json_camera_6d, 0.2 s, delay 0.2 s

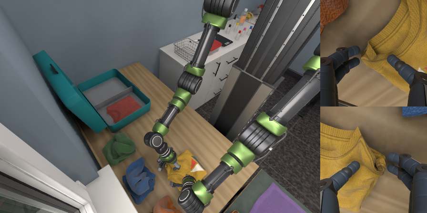R 49 329 913, 8 68 73, -89 -28 36, 48, tips 0 -33 146, 12 32 146, -12 32 147. L 128 421 840, -1 54 84, 21 -82 53, 48, tips 0 33 146, 12 -32 147, -12 -32 147. Base. Camera 942, 3 -64 -77
{"right": {"position": [0.049, 0.329, 0.913], "rotation": [-0.450, 0.676, -0.583, -0.890, -0.284, 0.356], "gripper": 0.048, "thumb": [0.000, -0.033, 0.146], "index": [0.012, 0.032, 0.146], "middle": [-0.012, 0.032, 0.147]}, "left": {"position": [0.128, 0.421, 0.840], "rotation": [-0.978, -0.178, 0.108, 0.208, -0.820, 0.533], "gripper": 0.048, "thumb": [0.000, 0.033, 0.146], "index": [0.012, -0.032, 0.147], "middle": [-0.012, -0.032, 0.147]}, "base": [0.000, 0.000, 0.000]}

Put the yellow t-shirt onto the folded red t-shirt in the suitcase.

{"right": {"position": [0.048, 0.336, 0.921], "rotation": [-0.450, 0.676, -0.583, -0.890, -0.284, 0.356], "gripper": 0.048, "thumb": [0.000, -0.033, 0.146], "index": [0.012, 0.032, 0.147], "middle": [-0.012, 0.032, 0.147]}, "left": {"position": [0.127, 0.428, 0.847], "rotation": [-0.978, -0.178, 0.108, 0.208, -0.820, 0.534], "gripper": 0.048, "thumb": [0.000, 0.033, 0.146], "index": [0.012, -0.032, 0.147], "middle": [-0.012, -0.032, 0.147]}, "base": [0.000, 0.000, 0.000]}
